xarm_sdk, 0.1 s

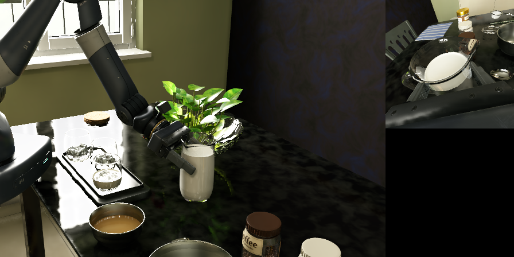R 610 50 147, 86 -29 -42, -32 -95 0, 82. Camera 757 -923 624, -16 92 -37, 98 19 4
arm.set_servo_cartesian([609.5, 49.7, 146.8, 180.0, -64.9, -18.8])
arm.set_gripper_position(637)

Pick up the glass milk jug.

arm.set_servo_cartesian([577.8, 57.6, 160.4, 182.2, -65.1, -19.8])
arm.set_gripper_position(560)
